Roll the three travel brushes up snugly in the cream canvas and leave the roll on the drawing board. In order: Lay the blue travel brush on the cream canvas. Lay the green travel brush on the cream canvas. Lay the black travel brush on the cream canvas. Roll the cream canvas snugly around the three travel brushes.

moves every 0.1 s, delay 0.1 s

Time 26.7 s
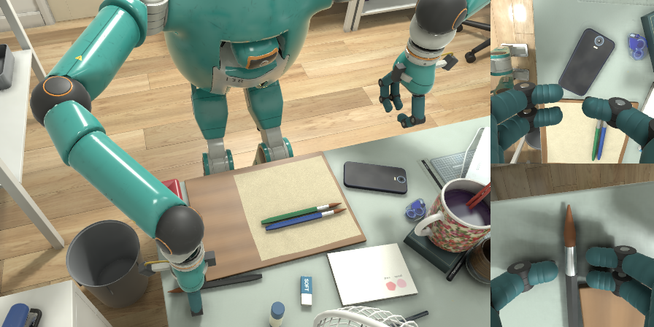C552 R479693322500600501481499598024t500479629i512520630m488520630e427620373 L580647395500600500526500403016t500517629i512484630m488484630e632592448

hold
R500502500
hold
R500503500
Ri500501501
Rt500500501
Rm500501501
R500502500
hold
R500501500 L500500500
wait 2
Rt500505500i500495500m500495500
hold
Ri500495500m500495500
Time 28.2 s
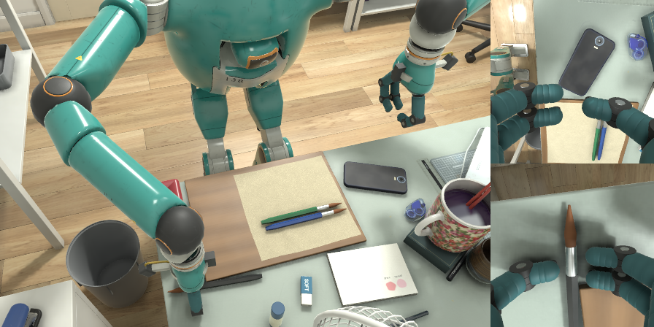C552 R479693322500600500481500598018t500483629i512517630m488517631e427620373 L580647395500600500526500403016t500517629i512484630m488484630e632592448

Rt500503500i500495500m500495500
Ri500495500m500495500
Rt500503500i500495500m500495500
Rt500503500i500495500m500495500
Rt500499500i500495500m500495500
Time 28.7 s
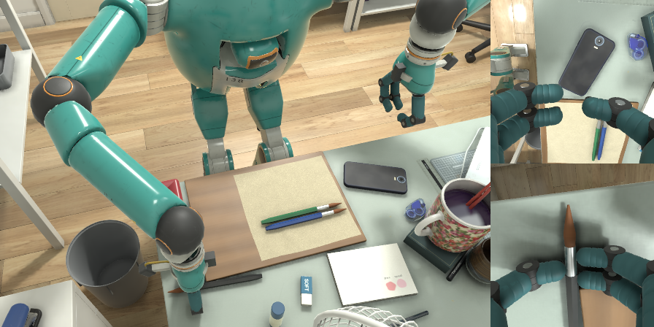C552 R479693322500600500481500598008t500486630i512511631m488511631e427620373 L580647395500600500526500403016t500517629i512484630m488484630e632592448

Rt500500499i500500499m500499499
Rt500502498i500499498m500499498
Ri500500499m500500499
Rt500504499i500498500m500498500
Rm500498500
hold
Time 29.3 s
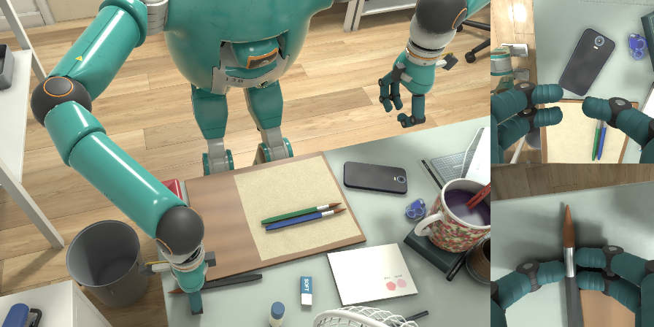C552 R479693322500600500481500598007t500486629i512510630m488510630e427620373 L580647395500600500526500403016t500517629i512484630m488484630e632592448

Ri500498499
R499499500
R499497500
R500493500
R500491500i500498499m500497499
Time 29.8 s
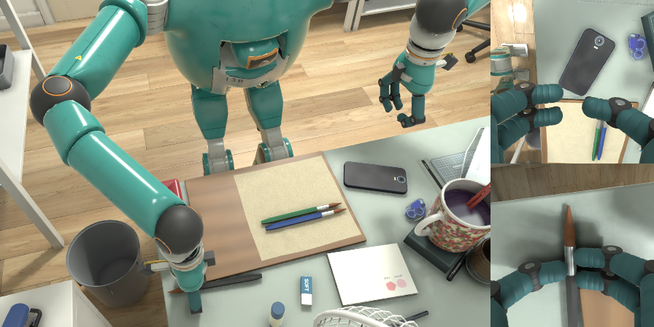C552 R479692322500600501481500598005t500487629i512510630m488510630e426620373 L580647395500600500526500403016t500517629i512484630m488484630e632592448

R500487501t500502499
R500483502
R500482502t500503499e497488502
R500484502
R500489501i500497500
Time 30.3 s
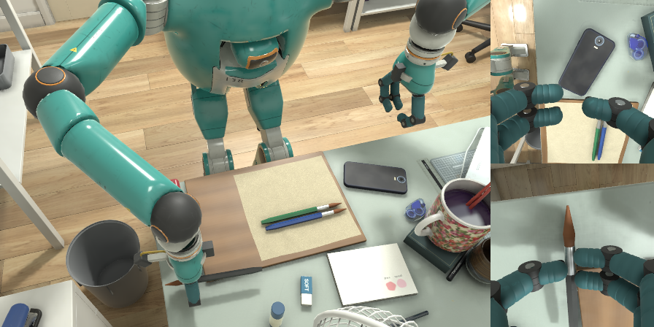C552 R479683323500600500481500598005t500487629i512509630m488509631e425615374 L580647395500600500526500403016t500517629i512484630m488484630e632592448

hold
hold
hold
R500494501
R502489503
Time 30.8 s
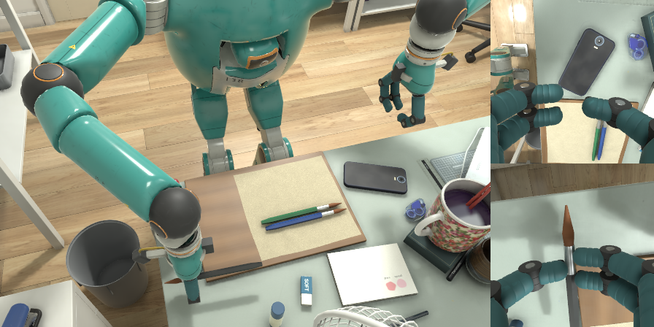C552 R479681323500600500481500598005t500487629i512509631m488509631e425614374 L580647395500600500526500403016t500517629i512484630m488484630e632592448

R512491513
R524497525500499500500
R532499534500498500500
R537500540500498500500e510493498
R540500543500498500500
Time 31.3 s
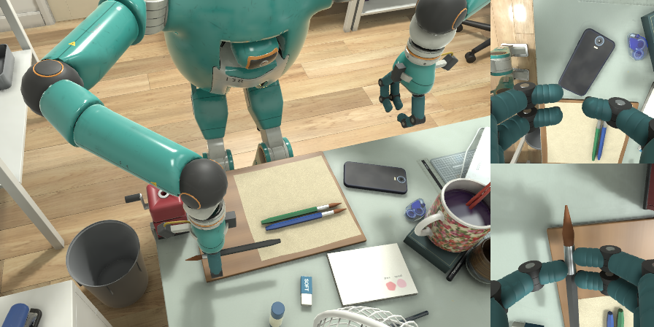C552 R493679337500600500479500598005t500487629i512509631m488509631e427611374 L580647395500600500526500403016t500517629i512484630m488484630e632592448

R540499543501498500500
R539500542501498500500
R538500541499498500500
R535502539494498498500e524497497
R530505534489498496500e519494499
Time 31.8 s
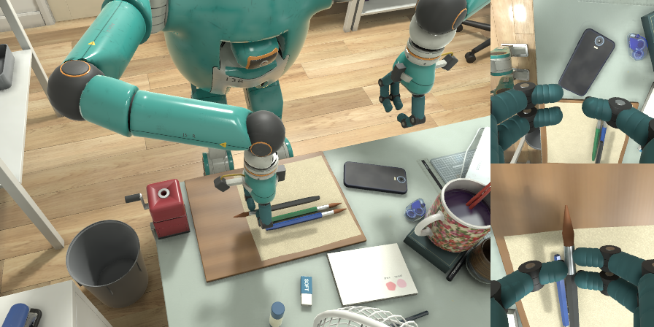C552 R514679360501600495475505597005t500487629i512509631m488509631e440610371 L580647395500600500526500403016t500517629i512484630m488484630e632592448

R518507522485499496500
R508507511484499495500
R502506505491499497500
R501501501497500498500
hold
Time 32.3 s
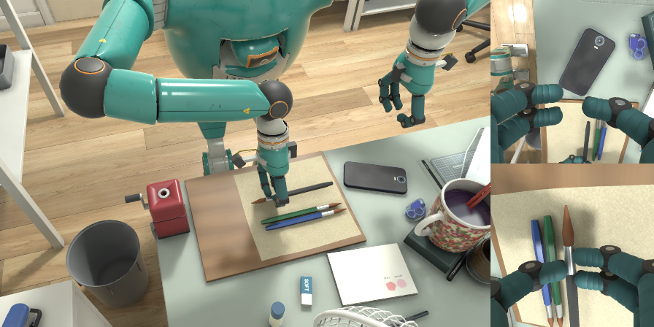C552 R520681366507597475475526593005t500487629i512509631m488509631e443609371 L580647395500600500526500403016t500517629i512484630m488484630e631591448

hold
R500505497
R501510495
R502513494
R502514493
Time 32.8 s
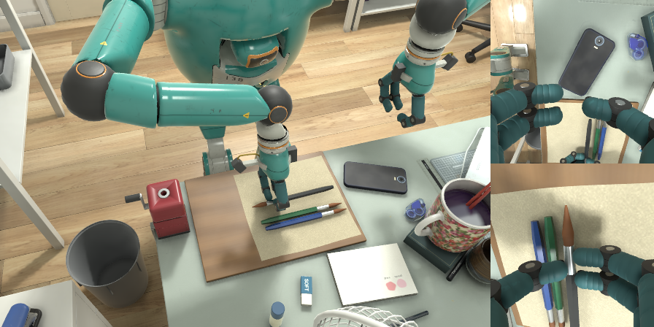C552 R520685364507597475475526593005t500487629i512509631m488509631e443612371 L580647395500600500526500403016t500517629i512484630m488484630e632591448

R501512495
R500508497
R500504499
hold
hold
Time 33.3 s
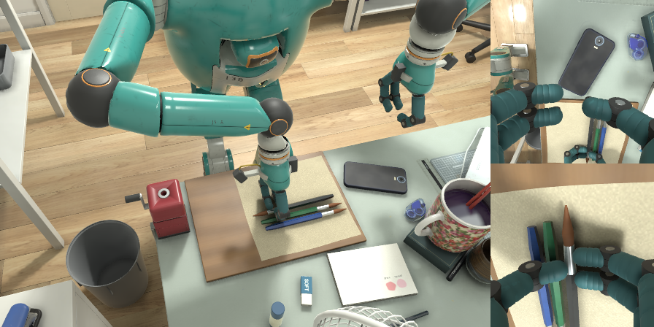C552 R521689362507597475475526593005t500487629i512509631m488509631e444614371 L580647395500600500526500403016t500517629i512484630m488484630e632591448

Rt500502499m500498499
Rt500501500i500499500m500499500
Rt500499500i500501500m500501500
Rt500498500i500503500m500502500
Rt500496500i500504500m500504500
Rt500495500i500507500m500506500
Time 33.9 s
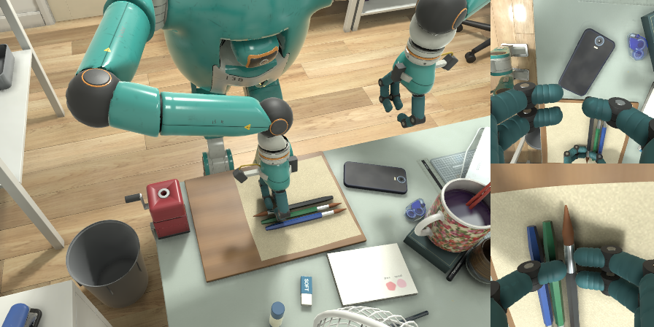C552 R521689362507597475475526593009t500485630i512511631m488511631e444614371 L580647395500600500526500403016t500517629i512484630m488484630e632591448

Rt500497500
Rt500499500
Ri500501500
hold
L499501499
R500497500 L496503493
R500494500 L491505486
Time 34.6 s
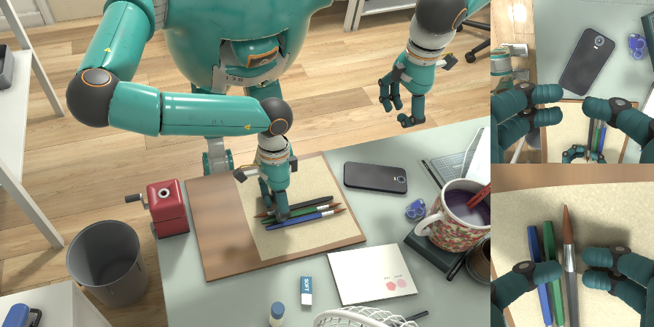C552 R521689362507597475475526593017t500482630i512516631m488516631e444614371 L580647394500600500526500403016t500517629i512484630m488484630e631591447

R500492499502500501500 L485509476
R500490498506500502500 L479514468
R500487496512500504500 L475517462
R501485494516500505500 L473517458
R503487486514500503500 L471518456
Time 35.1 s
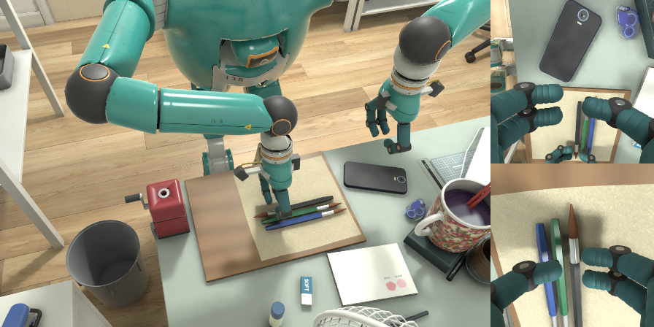C552 R520683361503599488474512596017t500483630i512516631m488516631e445612371 L569654378500600501526501403016t500517629i512484630m488484630e620595428

R504491477509500502500 L472518456e465509463
R504496471 L472518457e463510466
R505498469501500500500 L473518458e461513468
R503500471500500500500 L476522462e463515473
R503501475 L479527468
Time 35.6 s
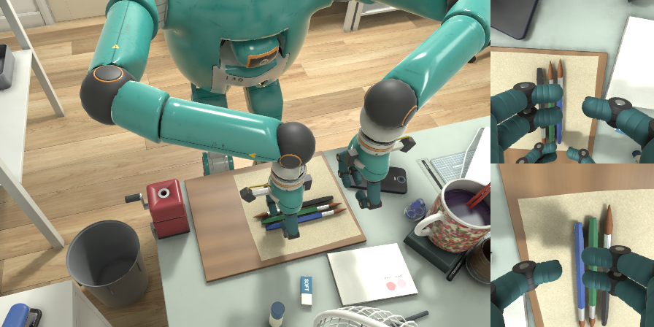C552 R522680348500600501474499597017t500483630i512516631m488516631e452613371 L554664354500600501526501404016t500517629i512484630m488484630e599602409

R503503479 L486532479
R503504484 L492534488
R501505490 L497528494
R500506496 L499519497
R500504499 L499509499
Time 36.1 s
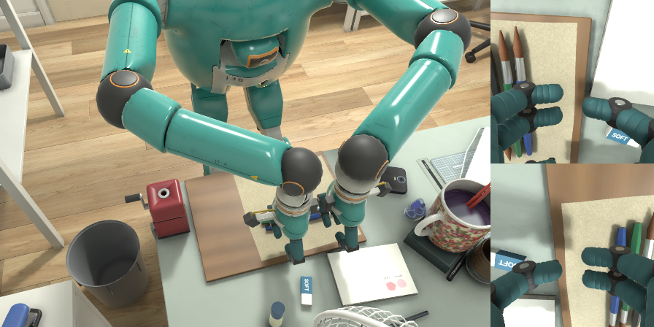C552 R523682339500600501474499597017t500483630i512516631m488516631e455616371 L548680345500600501526501404016t500517629i512484630m488484630e591611404

hold
hold
hold
R500507501t500498500i500502500m500502500e501499500 L500507501t500502500i500498500m500498500
R499515501 L500514502
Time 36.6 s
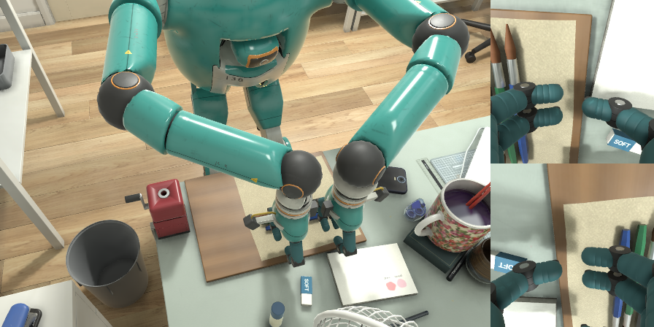C552 R523683339500600500474500597017t500482630i512516631m488516631e456616371 L548682345500600500526500404017t500517629i512484630m488484630e591612404

R499517501 L499518502m500498500
R500517501 L499517501
R500512501 L500512501
R500508501 L500508501
L500504500
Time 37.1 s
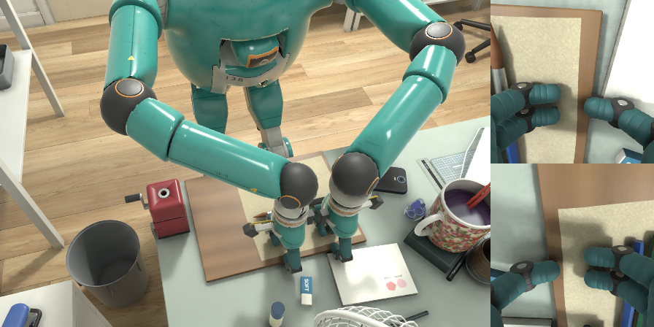C552 R523691340500600500474500597020t500481630i512518631m488518631e456620371 L548690346500600500526500404020t500519629i512483630m488482630e591615404

R500502500
Ri500501500 Li500499501
Lm500499501
Rt500505500i500496500m500496500 Lt500495501i500503501m500503501
Li500504501m500504501
Rt500505500i500496500m500495500 Li500504501m500504501
Rt500504500i500496500m500496500 Lt500497500i500505500m500505500
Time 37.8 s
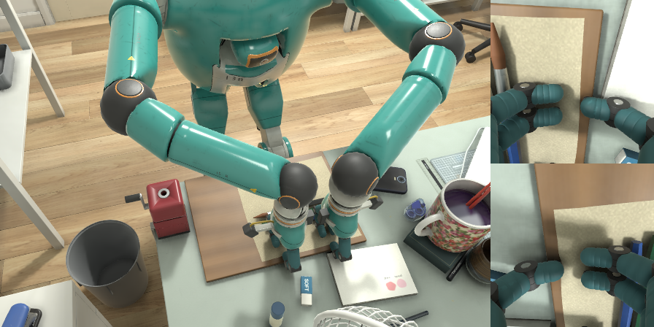C552 R523691340500600500474500597012t500485629i512514630m488514630e456620371 L548690346499600500526500404012t500515629i512486630m488485630e591616404

Ri500496500m500496500 Lt500497500i500505500m500505500
Rt500503500i500496500m500496500 Lt500497500i500505500m500505500
Rt500503500i500496500m500496500 Lt500497500i500504500m500504500
Rt500504500i500496500m500496500 Lt500497501i500504501m500504501
Ri500496501m500496501 Lt500496501i500504501m500504501
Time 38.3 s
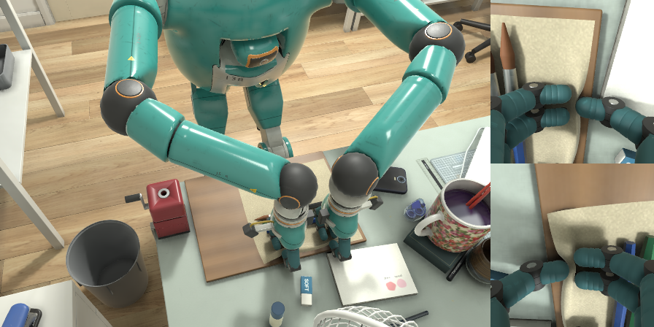C552 R523691340500600500474500597002t500490629i512508630m488508630e456620371 L548690346499600500526500404002t500511629i512492630m488492630e591616404

Rt500504500i500496501m500496501 Lt500496500i500504500m500504500
Rt500504500i500495500m500496500 Lt500496500i500505500m500505500
Rt500504500i500495500m500495500 Lt500496500i500505500m500505500
Rt500504500i500495500m500495500 Lt500496500
Rt500500499i500499500m500499500 Lt500499499i500501499m500501499
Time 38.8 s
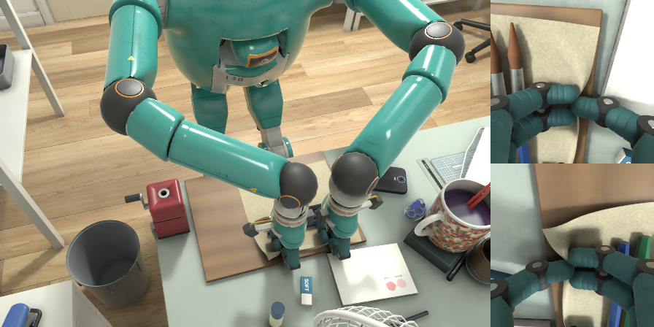C552 R523691340500600500474500597000t500493630i512504631m488504631e456620371 L548689346499600500526500404000t500508630i512497631m488496631e591615404

Rt500504497i500496498m500497498 Lt500495496i500504497m500504497
Rt500508495i500493496m500494496 Lt500491494i500507496m500507496
Rt500511493i500491495m500492495 Lt500490494i500508496m500508496
Ri500492495 Lm500508496
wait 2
R500497500 L500498501
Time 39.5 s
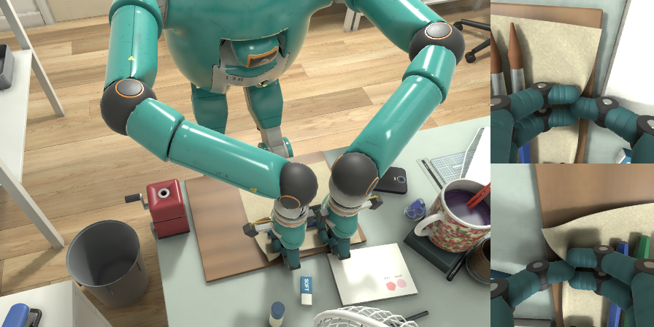C552 R523691340500600500474500597000t500493630i512503630m488503630e456620371 L548690346499600500526500404000t500507629i512497630m488497630e591616404

R499492502 L500493503
R498487505499500500500 L499487505499500499500
R497485509 L498485508
R496485512498500499500 L497485512498500500500
R496487514497500499500 L496486514497500500500
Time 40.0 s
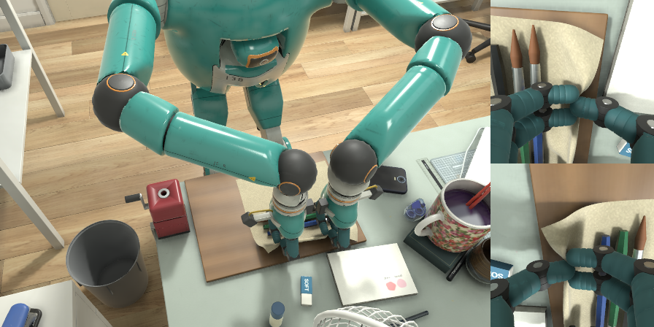C552 R522684344501600498474502596000t500494630i512503630m488503630e452616370 L547683349500600498526498404000t500507629i512497630m488497630e594611405

R496489513 L496488513498500499500
R497491511499500500500 L497491511498500499500
R498495506 L499496506
hold
L500500500
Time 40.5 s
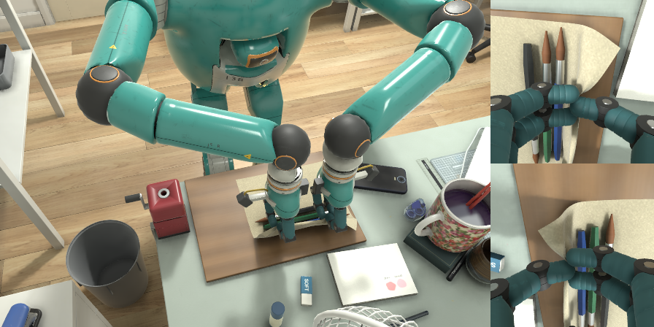C552 R521680348501600495474505596000t500494630i512503630m488503630e448613371 L546679354502600494526494404000t500507629i512497630m488497630e597607407

hold
hold
hold
R498500508499500499500e496495500 L498500508499500500500
R496500517497500499500 L496500516498500500500
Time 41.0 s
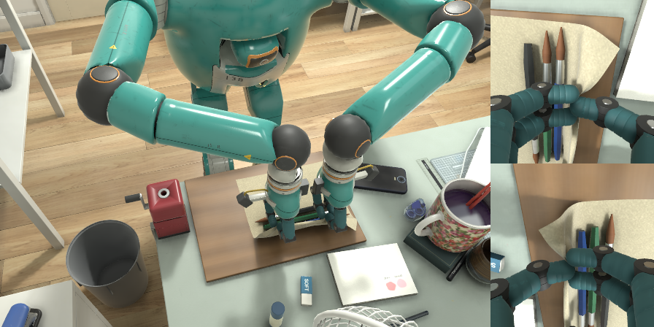C552 R521681349502600495474506596000t500494630i512503630m488503630e447612371 L545680355502600494526494404000t500507629i512497630m488497630e598607408

R493502523496500499500 L494501523497501499500e508493505
R493503525497500499500 L493503525496500499500e507492506
R493508522498500500500 L493508522497500499500e504496503
R495512517498500500500 L496511517
R497512512 L497511512
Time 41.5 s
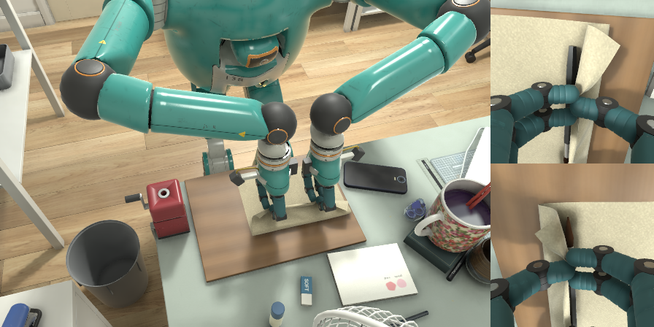C552 R518683361503599488474512596000t500494630i512503630m488503630e442611371 L542682367503599489526488404000t500507629i512497630m488497630e601605410

R497512509 L498512510500500500500
R497511508 L498511508
R498509507 L498509506
R499505504 L499506504
hold
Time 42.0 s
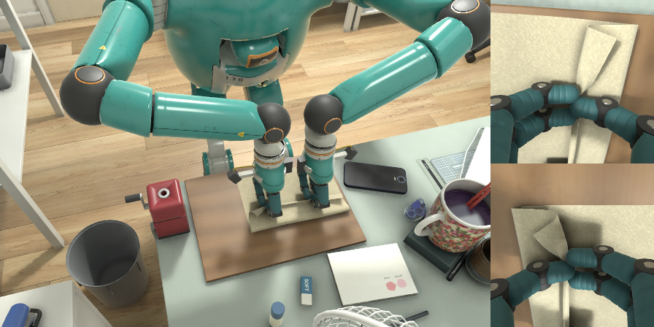C552 R516689365503599488474512596000t500494630i512503630m488503630e442613371 L541688371504599488526488404000t500507629i512497630m488497630e602607410

hold
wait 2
Rt500508494i500494496m500494496 Lt500492494i500506496m500505496
Rt500501497i500501498m500501498 Lt500499497i500498498m500498498
Rt500492499i500510500m500510500 Lt500507500i500490500m500490500
Rt500489500i500512500m500512500 Lt500510501i500487501m500488501
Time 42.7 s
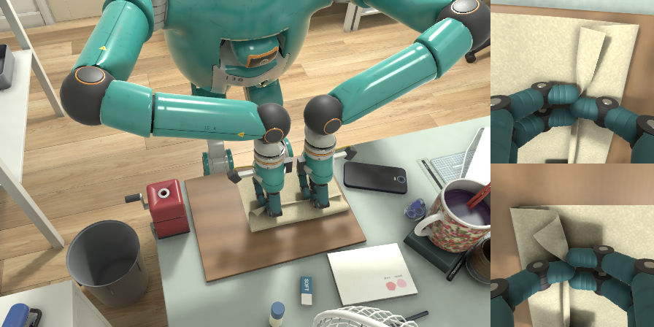C552 R516689365503599488474512596000t500493629i512504630m488504629e442613371 L541688371504599489526488404000t500507628i512496629m488496629e602607410

Rt500489501i500512501m500511501 Lt500510501i500488501m500489501
Rt500495501i500506501m500506501 Li500494501
Lt500503500
Lm500499500
Lt500500501
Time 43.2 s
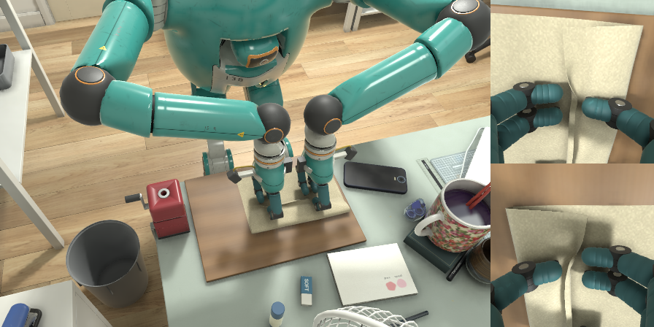C552 R516689365503599488474512596017t500483629i512516631m488516631e442613371 L541688371504599489526488404017t500517629i512484631m488484630e602607410

hold
R499501502501500500500 L499500502501500501500
R498502506503500501500 L498501506503500501500
R498501509505500501500 L498502510505500501500
R498501511506500501500 L498501512506500502500
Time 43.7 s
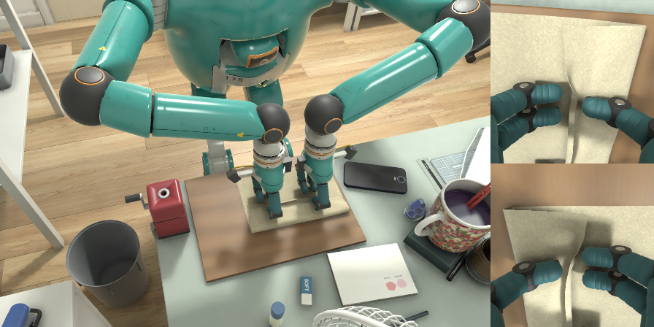C552 R516689367502600491474509596017t500483629i512516631m488516631e441614371 L541688373503600491526491404016t500517630i512484631m488484630e602608410

R500497513505500502500 L500497513505500502500
R505491516504500502500 L504491515504500501500
R506488518503500501500 L506488518503500501500
R503490521502500500500 L504489520
R499493522 L500493521501500500500
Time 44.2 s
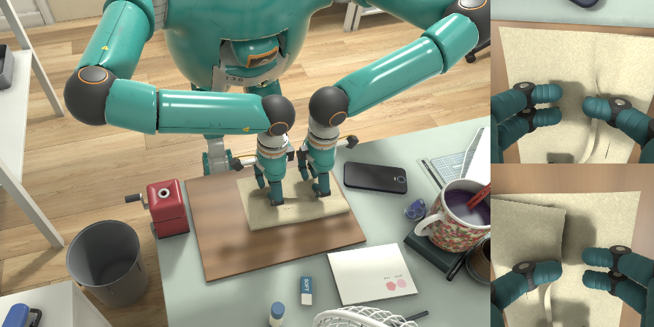C552 R517685375500600499474501596017t500483629i512516631m488516631e444613371 L542684381500600499526499403016t500517630i512484631m488484630e607605413

R496496522501500500500 L496496522e502494503
R494498520 L494498521501500500500e499494501
R495498518 L495498518
R497498513 L497499513
hold
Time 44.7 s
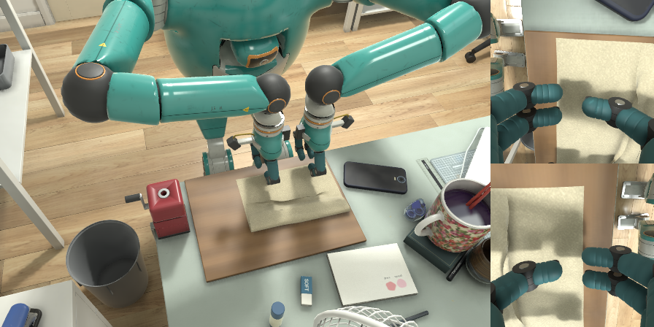C552 R515683387500600500474500596017t500483629i512516631m488516631e443612371 L540682392500600500526500403016t500517630i512484631m488484630e608603414

hold
hold
hold
R500507500t500498500i500502500m500502500 L499506500t500502500i500498500m500498500
R500513499 L500513500
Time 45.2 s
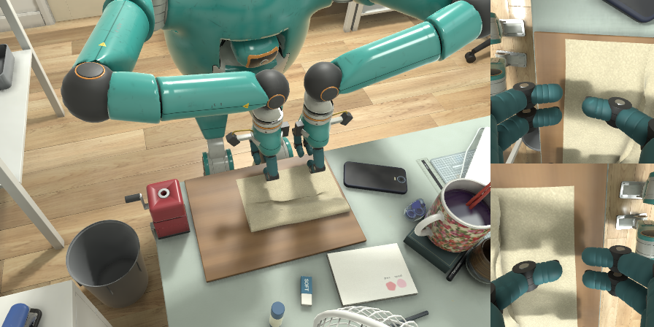C552 R515684387500600500474500596017t500483629i512516631m488516631e443612371 L540683393500600500526500403017t500517630i512484631m488484630e607604414

R500515499 L500515500
R500514499e503505500 L500513499
R500510499 L500510499
R500507500 L500508500
hold
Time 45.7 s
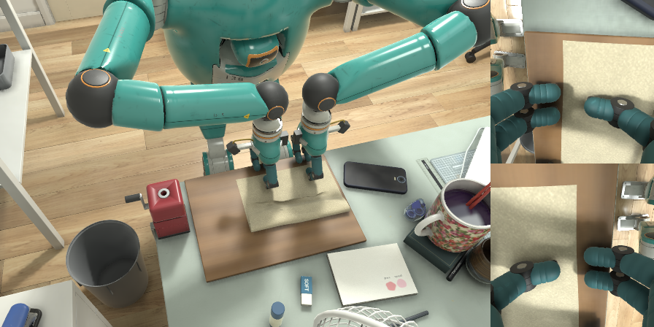C552 R515691387500600500474500596020t500481629i512518631m488518631e444615371 L540690393500600500526500403020t500519630i512482631m488482630e607607413

R500502500 L500501501
hold
hold
Rt500505500i500495500m500495500 Lt500495500i500505500m500505500
hold
Rm500495500 Lt500495500i500505500m500505500
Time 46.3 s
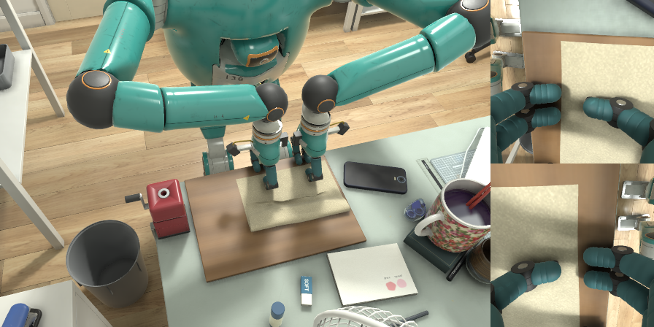C552 R515691387500600500474500596014t500484629i512515630m488515630e444615371 L540690393500600500526500403014t500516629i512485631m488485630e607607413

Rt500503500i500495500m500495500 Lt500497500i500505500m500505500
Lt500497500i500505500m500505500
Rt500503501i500496501m500495501 Li500505500m500505500
Rt500503501i500496501m500496501 Lt500497500i500505500m500505500
Ri500495500m500495500 Lt500496500i500505500m500505500
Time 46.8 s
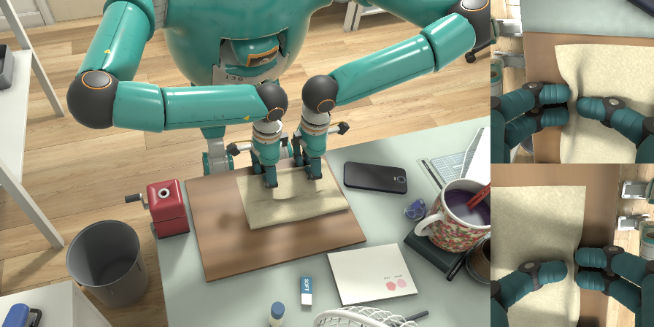C552 R515691387500600500474500596005t500488629i512510631m488509631e444615371 L540690393500600500526500403003t500512629i512492630m488492630e607607413

Rt500504500i500495500m500495500 Li500505500m500505500
Rt500504500i500495500m500495500 Lt500496500i500505500m500505500
Rt500504500i500495500m500495500 Lt500496500i500505500m500505500
Rt500504500i500495500m500495500 Lt500496500i500505500m500505500
Rt500504500i500496500 Lt500500499i500501500m500501500
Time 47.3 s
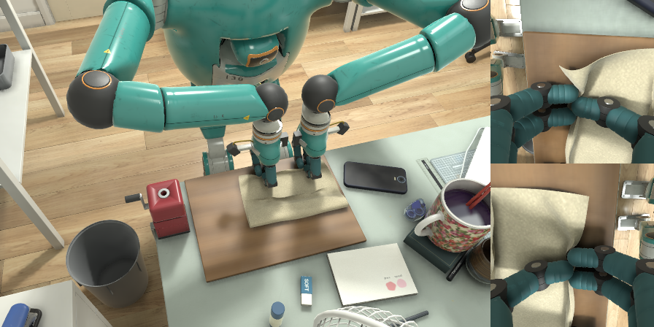C552 R515691387500600500474500596000t500492629i512503631m488504631e444615371 L540690393500600500526500403000t500508630i512497631m488497631e607607413

Rt500501499i500498499m500498499 Lt500496497i500504497m500504497
Rt500505497i500495497m500495497 Lt500492494i500506495m500507495
Rt500509494i500492495m500492495 Lt500489494i500508495m500509495
Rt500510494i500492495m500491495 Lt500490494
hold
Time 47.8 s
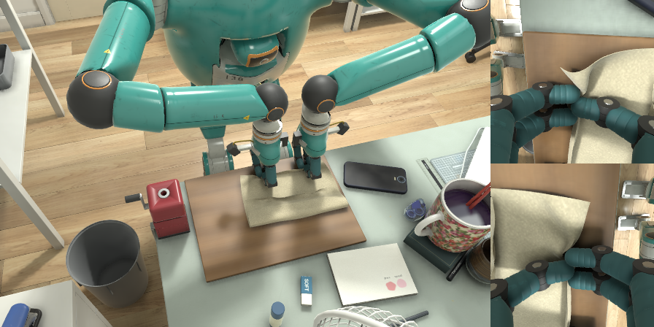C552 R515691387500600500474500596000t500493629i512502630m488503631e444615371 L540690393500600500526500403000t500508629i512498631m488498630e607607413

Rm500492495
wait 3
R500495499 L501495499
R500489497 L501489497
R501484495 L501484495
R502481493501501501500 L502481492501500500500
